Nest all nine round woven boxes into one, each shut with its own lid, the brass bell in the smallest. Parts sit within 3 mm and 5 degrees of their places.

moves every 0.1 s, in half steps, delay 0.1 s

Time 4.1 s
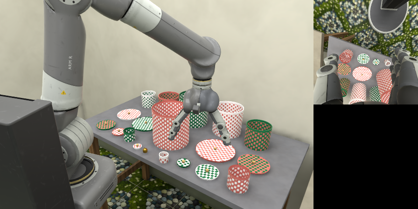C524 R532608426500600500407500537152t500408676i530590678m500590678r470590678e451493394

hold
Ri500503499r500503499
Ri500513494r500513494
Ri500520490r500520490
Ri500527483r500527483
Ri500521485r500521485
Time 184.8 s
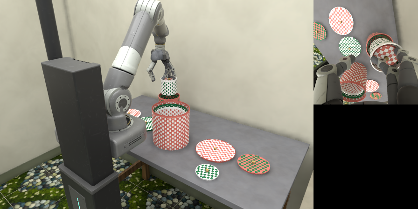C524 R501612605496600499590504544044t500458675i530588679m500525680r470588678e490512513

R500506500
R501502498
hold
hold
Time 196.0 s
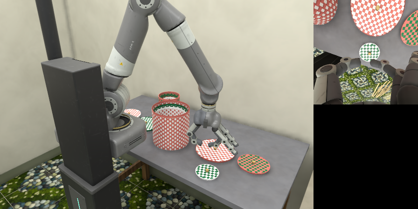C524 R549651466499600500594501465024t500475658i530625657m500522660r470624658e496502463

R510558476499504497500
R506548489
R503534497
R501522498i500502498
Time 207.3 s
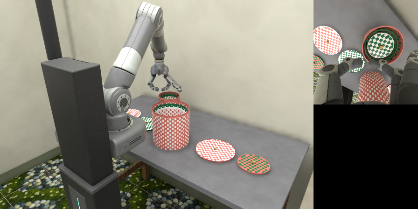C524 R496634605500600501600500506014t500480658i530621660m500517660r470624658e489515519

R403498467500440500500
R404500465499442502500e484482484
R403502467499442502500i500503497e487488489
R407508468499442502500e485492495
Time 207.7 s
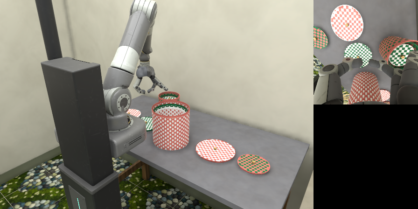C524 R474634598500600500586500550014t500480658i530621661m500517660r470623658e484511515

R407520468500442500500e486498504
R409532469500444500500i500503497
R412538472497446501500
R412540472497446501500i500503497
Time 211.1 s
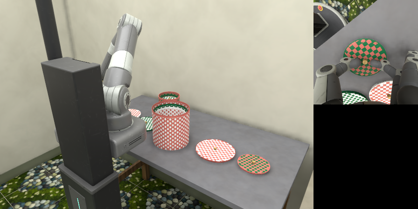C524 R416676578500600500476500597023t500475657i530619662m500522660r470623658e467529542

hold
Rt500503500m500496500
Rt500498501m500496501
Rm500496501
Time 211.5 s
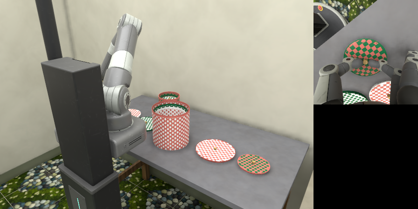C524 R416676578500600500475500597012t500480658i530619662m500515660r470623658e467529542

Rm500499500
Rt500501500i500505496r500500499
R501502498i500504497r500499501
Rt500502500i500502498m500499500r500499501
hold
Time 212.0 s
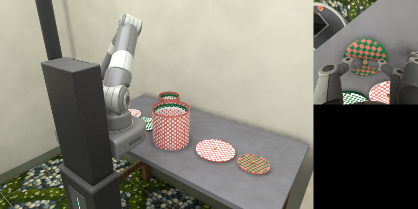C524 R416676578500600500476500597011t500480658i530622660m500515660r470621661e467529542

hold
R500488500i500497502
R500472500
R502456501m500498499r500499500
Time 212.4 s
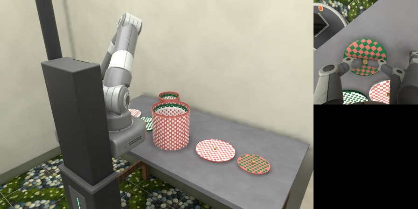C524 R416673578500600500476500597011t500480658i530619662m500515660r470621660e467528541

R510444503i500499501e526472472
R539444515e542474467
R568448524t500502499r500498502
R583452531
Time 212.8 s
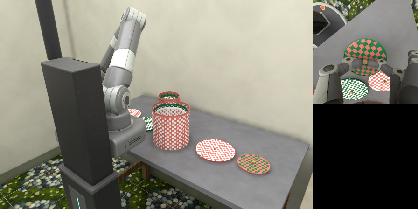C524 R424661581500600501475499597010t500481658i530618663m500514660r470620661e475521533

R586456532
R587458530
R587458530
R588456532
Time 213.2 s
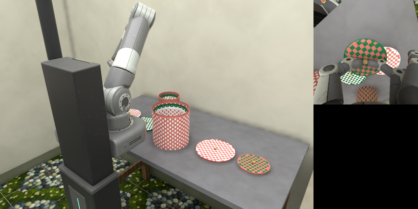C524 R443651588500600501475499597010t500481658i530618663m500514660r470618663e485517524

R589458531
R589458531e538500472
R589458531
R589460531
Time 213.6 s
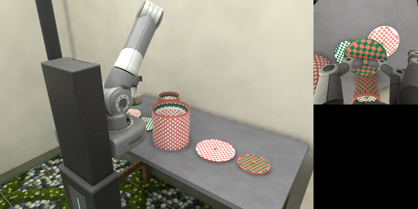C524 R463641594499600501475499597010t500481658i530618663m500514660r470618663e493517518

R586460532
R590464533
R593470532
R595478532
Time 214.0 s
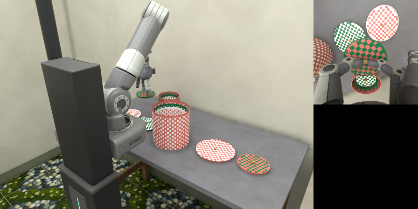C524 R484633602499600500475499597010t500481658i530618663m500514660r470618663e499518515

R594484534
R594490534
R593494532e534534513
R578504527
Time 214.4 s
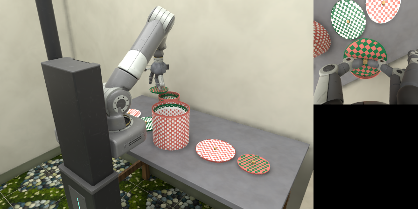C524 R505630609499600500475500597010t500481658i530618663m500514660r470618663e505524517

R562514522
R541524515
R524534510
R511540504
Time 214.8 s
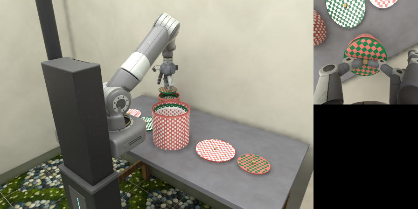C524 R515635613499600500476500597010t500481658i530618663m500514660r470618663e509531521

R504540501
R500534500
R500524500
R500514500
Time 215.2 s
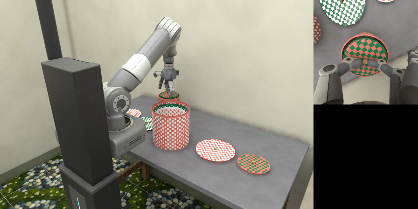C524 R516642613500600500476500597010t500481658i530618663m500514660r470618663e510533522

R500508500
hold
hold
hold
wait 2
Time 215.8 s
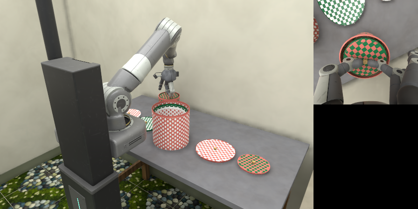C524 R516644613500600500476500597010t500481658i530618663m500514660r470618663e511534523

R499506497
R499512497
R501514498
R500510500
R500506500
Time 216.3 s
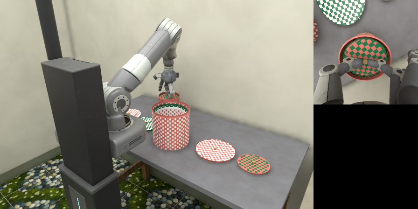C524 R515646613500600500476500597010t500481658i530618663m500514660r470618663e511535523

hold
hold
Rt500501500m500499500
Rt500500501m500499500
Rt500498500m500502500
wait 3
Rt500499500m500501500
hold
Rt500499500
hold
hold
R500486500
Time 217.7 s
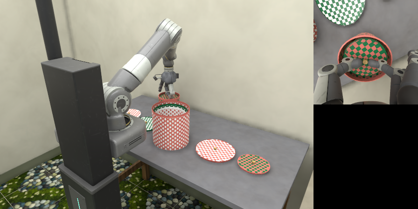C524 R515647613500600500476500597014t500479657i530618663m500516660r470618663e511535523

R500470500
R500454500t500501500i500503498m500502500r500503497
R501448498i500505496m500501500r500505496
R500456500i500505496r500506495
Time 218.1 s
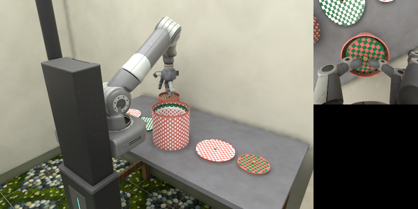C524 R515639613500600501476499597015t500479657i530620661m500517660r470619662e509531521

R498470499i500503497
R499484502
Ri500503497r500502498
Ri500504496
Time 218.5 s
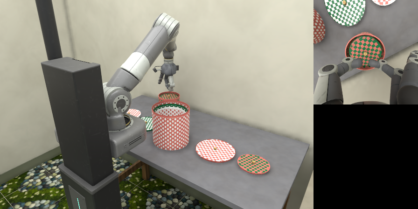C524 R515633613500600501475499597015t500480657i530621660m500518660r470623659e508529520

hold
Rt500501501i500504496m500500501r500502498
Rt500507505i500491507m500498506r500489509
Rt500529511i500458525m500496518r500456526
Rt500548507i500426529m500499525r500422530
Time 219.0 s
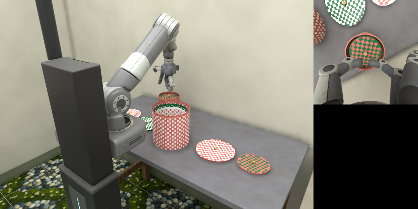C524 R515634613500600500476500597013t500481659i530619662m500518662r470620661e508529520

Rt500560493i500414519m500494520r500416521
Rt500547487i500435506r500438507
Rt500536481i500468499m500484500r500467500
Rt500525482i500491499m500477498r500485499
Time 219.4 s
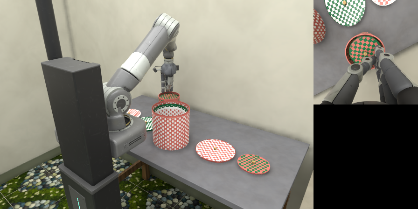C524 R515634613500600500476500597000t500522675i530525691m500537691r470533692e508529520

Rt500521483m500477499r500487498
Rt500500498i500498499m500480499
Rt500493501i500497499
Rt500492501m500480499
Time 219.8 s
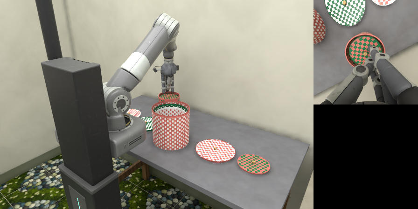C524 R515634613500600500476500597000t500521675i530512689m500538692r470513689e508529520

Rt500491502
Rt500490503
Rt500490503
Rt500489502m500492499
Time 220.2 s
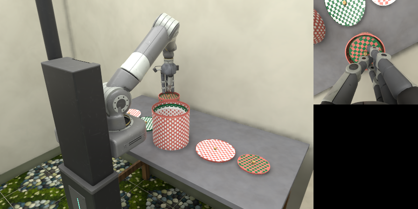C524 R515634613500600500476500597000t500508679i530511689m500527692r470512689e508529520

Rt500489502
Rt500489502
Rt500488502
Rt500488502
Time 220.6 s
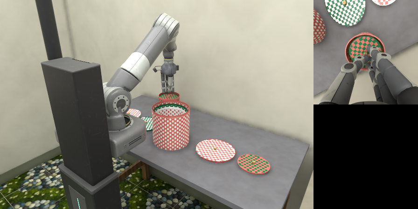C524 R515634613500600500476500597000t500497681i530511689m500520691r470512689e508529520

Rt500488501
Rt500486501
R500498500t500484501
R501486503t500482501e505502497
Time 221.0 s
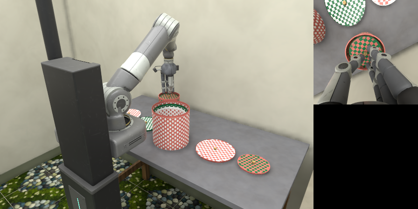C524 R515634613500600500476500597015t500481683i530511689m500520691r470512689e508529520

R501474509502502501500t500482501
R503476516506518502500t500482500
R501484523512536502500t500482500
R502496528515540500500t500482499
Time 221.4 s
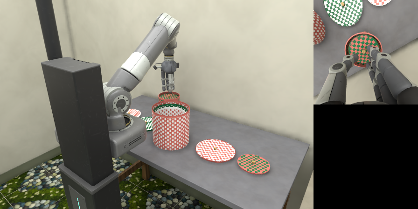C524 R516629615499600504485496599036t500461684i530511689m500520691r470512689e508528519

R503504524513536500500t500483498
R501512515508522501500t500484497
R499518508t500484497
R501514503t500483496
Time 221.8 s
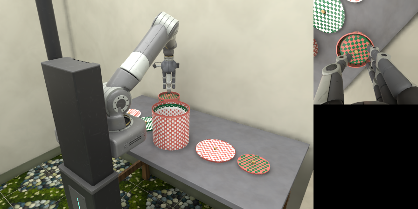C524 R516631620501599511507489599056t500441682i530511689m500520691r470512689e508529520

R501508503t500483496
Rt500485495
hold
Rt500495498
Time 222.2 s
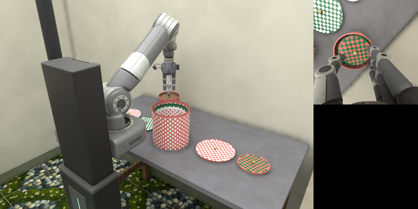C524 R516632621501599511507489599074t500423677i530511689m500520691r470512689e508529520

hold
hold
R500508500t500499500
R500518500t500497500
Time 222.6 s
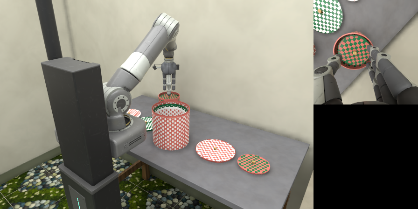C524 R516633621501599512507488599078t500419676i530511689m500520691r470512689e508529521

R500522500t500496500
R500520500
R501516498
R501514498
